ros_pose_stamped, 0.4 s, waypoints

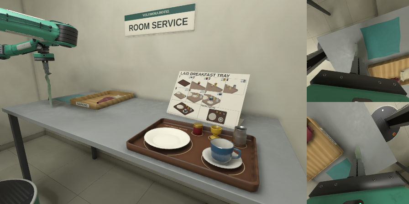R 461 -101 258, 0 0 -100, -89 45 0, 2. L 558 93 256, 0 0 -100, 89 -46 0, 2. Base. Camera -118 -1288 335, 83 49 -25, 51 -86 0
right_pose: {position: {x: 0.4613, y: -0.1011, z: 0.2584}, orientation: {x: -0.524, y: 0.852, z: 0.001, w: 0.001}}
right_gripper: {position: 0.0018}
left_pose: {position: {x: 0.5578, y: 0.0929, z: 0.2565}, orientation: {x: 0.854, y: 0.521, z: -0.001, w: 0.001}}
left_gripper: {position: 0.0019}
base: {forward: 0.0000, left: 0.0000, turn_left: 0.000}

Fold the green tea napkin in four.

right_pose: {position: {x: 0.4884, y: -0.0961, z: 0.2735}, orientation: {x: -0.585, y: 0.811, z: 0.001, w: 0.001}}
right_gripper: {position: 0.0000}
left_pose: {position: {x: 0.5560, y: 0.1124, z: 0.2706}, orientation: {x: 0.813, y: 0.583, z: -0.001, w: -0.003}}
left_gripper: {position: 0.0001}
base: {forward: 0.0000, left: 0.0001, turn_left: 0.000}
